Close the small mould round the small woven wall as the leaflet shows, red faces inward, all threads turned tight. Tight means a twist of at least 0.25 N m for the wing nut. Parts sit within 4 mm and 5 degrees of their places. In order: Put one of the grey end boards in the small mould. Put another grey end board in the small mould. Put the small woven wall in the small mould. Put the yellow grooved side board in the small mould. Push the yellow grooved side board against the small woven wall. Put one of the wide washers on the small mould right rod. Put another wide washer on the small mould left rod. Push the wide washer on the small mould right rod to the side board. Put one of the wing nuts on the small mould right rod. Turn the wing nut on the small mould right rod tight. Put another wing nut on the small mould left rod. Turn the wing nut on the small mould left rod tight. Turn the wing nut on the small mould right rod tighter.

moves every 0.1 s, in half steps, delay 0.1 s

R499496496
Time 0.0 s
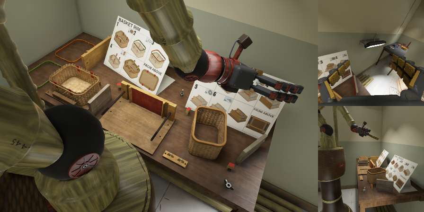C548 R589598363595529513523467408132e472499308

R498500497
R498512497e502516503
R500526497e502532503
R500540497e504542502
R498548497e508546507
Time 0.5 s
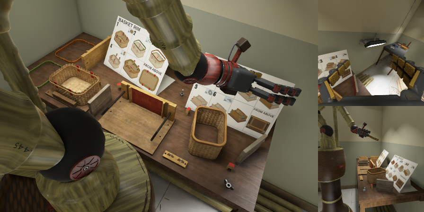C548 R589601363595529513523467408132e473502309

R498548497e506546505
R498544497e504546502
R499538496e501544502
R499538496e501542502
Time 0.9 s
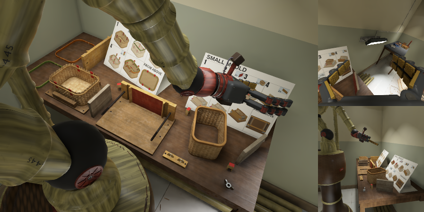C548 R589612363595529513523467408132e473512309

R499538496e502544503
R498542497e502544503
R498540497e501544502
R499536498e501542502
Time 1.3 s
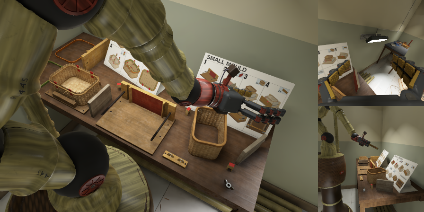C548 R589620363595529513523467408132e473521309

R500536497e501540502
R499530496e499538498
R499518496e496528495
hold
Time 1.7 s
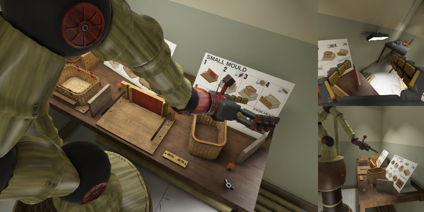C548 R589629363595529513523467408132e473530309

hold
hold
hold
hold
